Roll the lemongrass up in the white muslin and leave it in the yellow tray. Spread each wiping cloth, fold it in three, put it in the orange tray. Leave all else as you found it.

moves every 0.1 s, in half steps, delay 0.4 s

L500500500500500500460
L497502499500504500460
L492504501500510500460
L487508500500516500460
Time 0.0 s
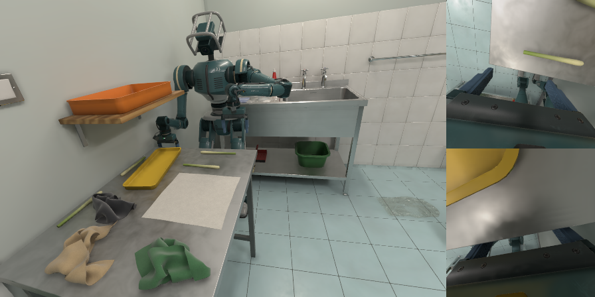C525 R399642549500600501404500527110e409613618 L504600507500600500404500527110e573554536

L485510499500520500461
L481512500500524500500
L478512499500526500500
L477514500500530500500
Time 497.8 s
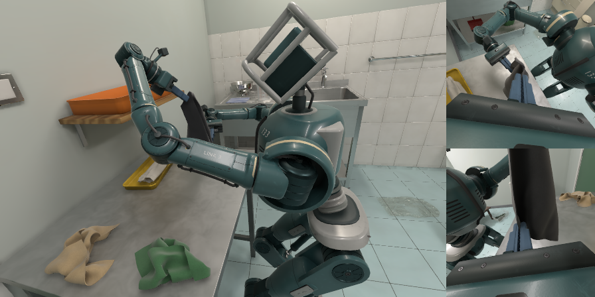C525 R476585452503522402400500496002e544584532 L462536436557571542560500420002e458547362

R497484516518506498500 L494502489497490503500
R496482518519506500500 L494502487497488503500
R496480518521506499500 L494504487497488503500
R496478520523506499500 L491504486496488501500
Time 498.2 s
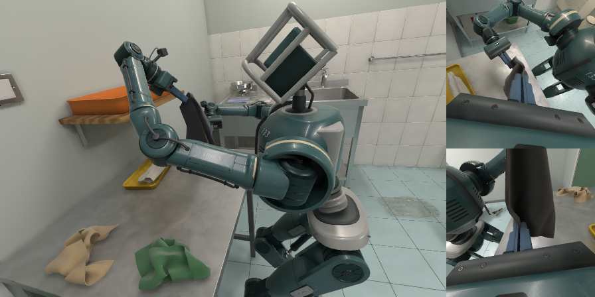C525 R475582454501532405400500499002e544580533 L461537434553572544564500423002e457547359

R495478523525508498500 L491504486496488501500
R495478523525508498500 L492504484497486503500
R495478523523506499500 L492504484497486503500
R494478521523506499500 L492502484497486503500
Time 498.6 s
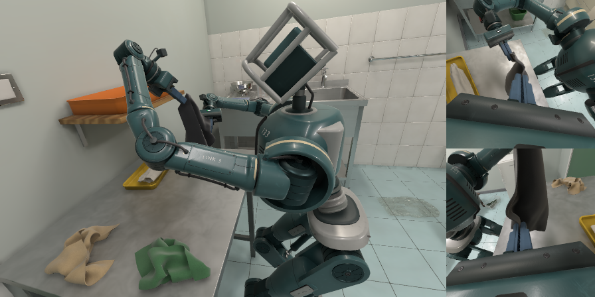C525 R474578459497547412400501504002e543576533 L460538431548574547571499429002e456548355

R494476521525506498500 L491504486495486504500
R495476516527506497500 L491504486495486504500
R494476515526506495500e478466493 L494506487497486503500
R493478511524506496500e478464491 L494508489497486503500
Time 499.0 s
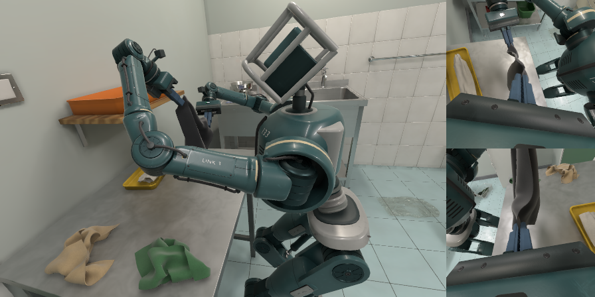C525 R473573464493561421400500509002e541571533 L458538428541577549577499437002e456548350

R493478511524506496500 L493512492494486502500
R495478510523506494500 L494514494494488502500
R493476511523506494500 L494514496495488504500
R493476511525506493500 L494516496495486504500e502498480
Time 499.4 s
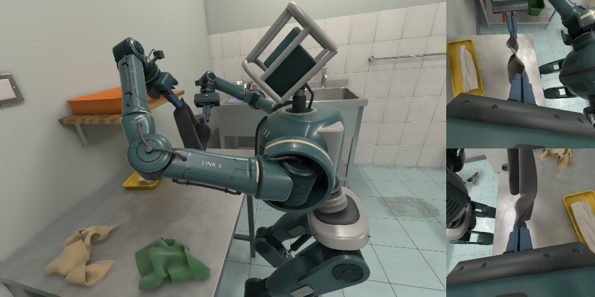C525 R472568467491575435401500514002e536564531 L456540425534579551584500445002e456548346

R495476510526506495500 L494516496494486502500
R495474510524506496500 L496516495494486502500
R494476513523506494500 L496516495494488502500
R494476513523506494500e485456480 L494516496494488502500
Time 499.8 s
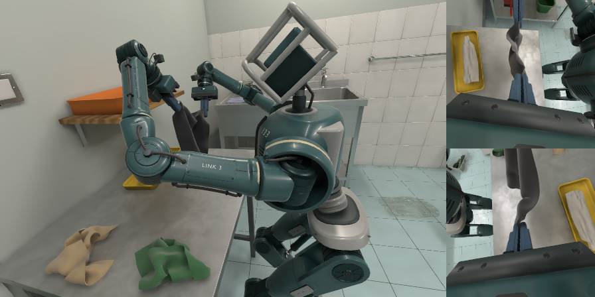C525 R470563469492586450402502518002e530557528 L455543424527582551589499454002e456548343

R495478510521506495500e491450480 L494516496496488501500
R496478508520504497500e495454480 L497514497497488503500
R496482508518504498500e494462481 L497512497497490503500
R496484508516504497500e494468483 L495510498496492501500
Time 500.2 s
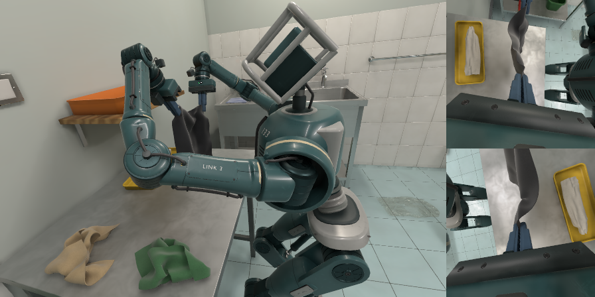C525 R469558472494594466403502522002e525549523 L454546423521584549593499462002e456549340

R496486508514504497500e497472484 L497508497496492501500
R498488505512502498500e499474485 L497508497496494501500
R499490503508502497500e501478489 L499504498498496501500
R499494503504502499500 L500502500
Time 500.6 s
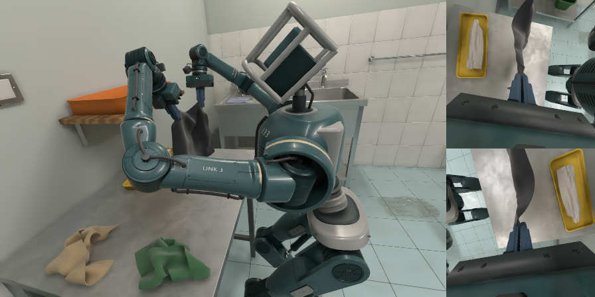C525 R468554474495598480403501525002e524540520 L453549422516586549595500469002e456549338

R499498503502500499500 L500502500500498500500
hold
hold
hold
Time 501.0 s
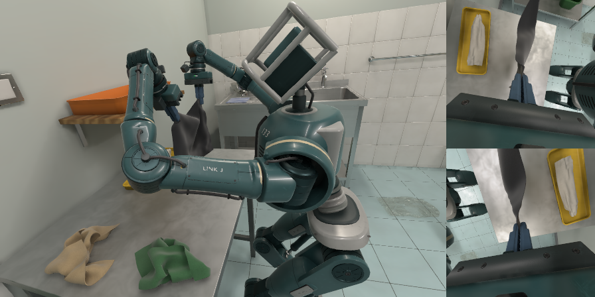C525 R468551475496599486404500527002e524536517 L453550422514587548596500472002e456549337

hold
hold
hold
hold
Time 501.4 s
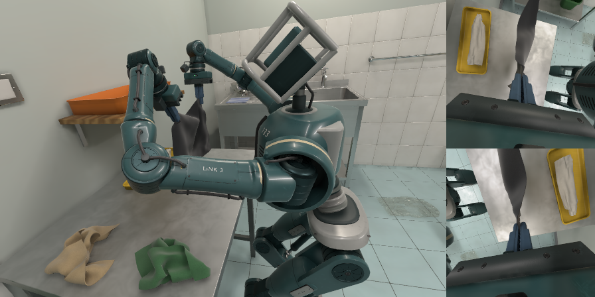C525 R468551475497599487404500527002e524536517 L453550422514587548596499473002e456549337

hold
hold
hold
hold
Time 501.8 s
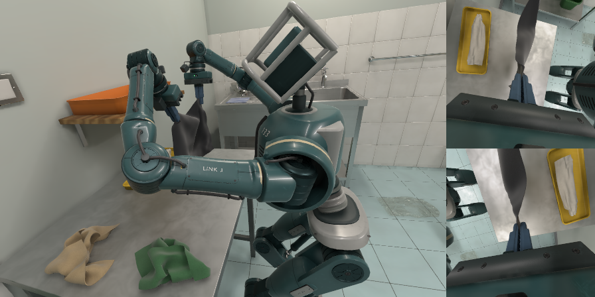C525 R468551475497599486404500527002e524536517 L453550422514587548596499473002e456549337

hold
hold
hold
hold
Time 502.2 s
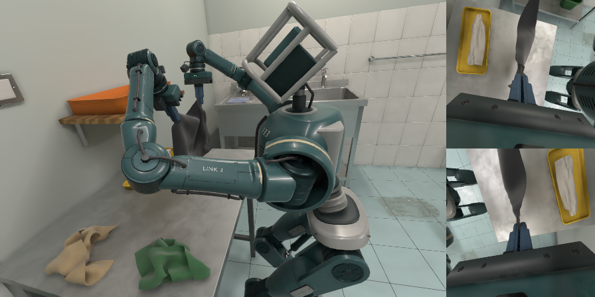C525 R468551475497599486404500527002e524536517 L453550422514587548596499473002e456549337

hold
hold
hold
hold
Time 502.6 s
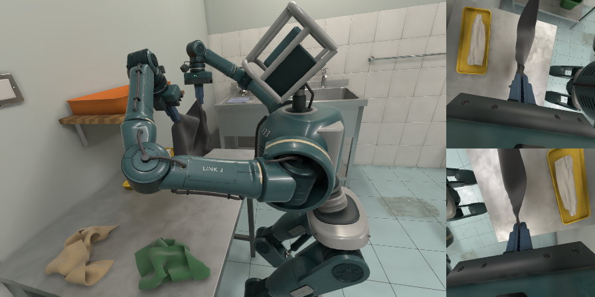C525 R468551475497599486404500527002e524536517 L453550422514587548596499473002e456549337

R491506503503500503500 L491506503503500503500
R482512508506502506500e504494499 L480512505506500506500
R476516510507502508500e510488499 L473516507509502508500
R473516513508502510500e512484498 L471516508511502509500
R469518515510502511500e509486497 L468518511512500511500
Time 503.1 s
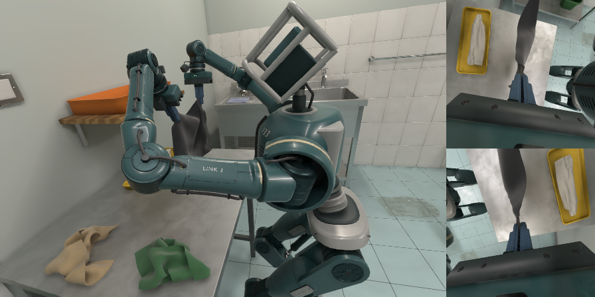C525 R467552475496599487404500527002e524536517 L453550422514587548596500473002e456549337

R465520516513502513500e503494497 L463520510513500513500
R463524517513500513500e497502499 L462522511515500512500
R460526520513502514500 L457524510515500514500
R457528521514502516500 L454528514515502514500
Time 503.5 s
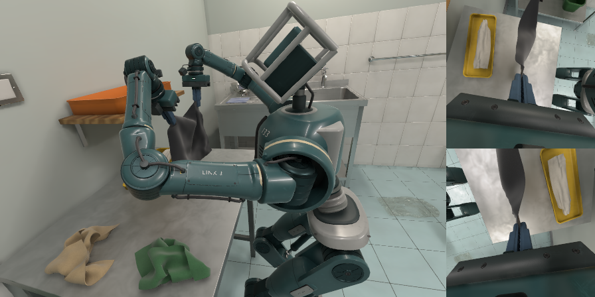C525 R462555477490599492404493527002e526533517 L447554423509584554596507472002e455554335

R455530522514502516500 L452532514516502516500
R454538520510502518500 L452538514512500517500
R456542515508502518500 L456544513508500518500
R468546511505500515500 L467548509505502515500
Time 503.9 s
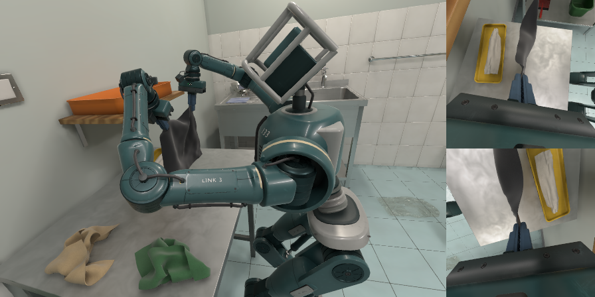C525 R454560481480598502406480527002e525534517 L438559426502578562594520473002e455560332

R481546506502500512500 L482550504501502510500
R508544497 L511550496494504502500
R531544492499500498500 L537548490489508498500e503508484
R542544488 L548548486484512495500
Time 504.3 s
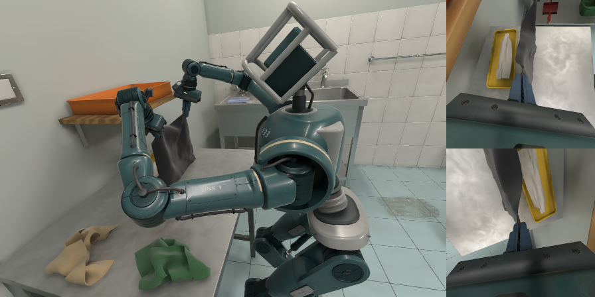C525 R445569485468594509409467526002e524539518 L429567429493573568591533474002e454568330

R544544485498500494500 L548544486482514496500
R546546486497500492500 L546546486480514498500
R546546486497500492500 L546548486479514501500
R544546487498500494500 L544548487479516501500
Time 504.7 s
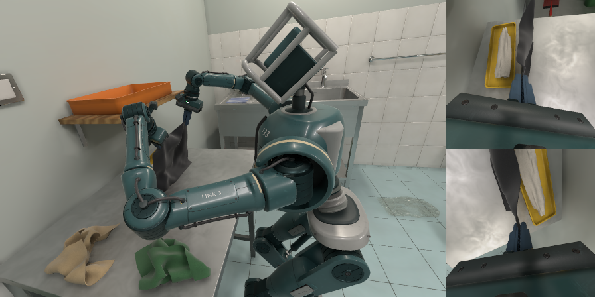C525 R447578484466594510410465525002e527543522 L432578428495576565589533468002e455571328

R544546487498500494500 L544546487479516501500
R544546487498500494500 L544546485479516501500
R542546488498500494500 L544546485479516501500
R542546488500500494500 L544546485479516501500
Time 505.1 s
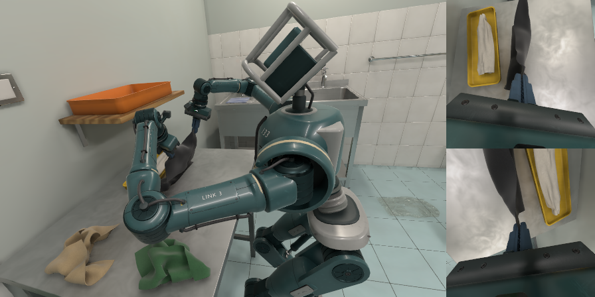C525 R457588481470595508409468526002e531547526 L442588425502585553585526455002e455572328

R544548487500500494500e516510509 L544546487479516501500
R544546487498500494500 L542544488479516501500
R544544487497500492500 L542542488480516503500
R544546487497500492500 L544544485482518504500
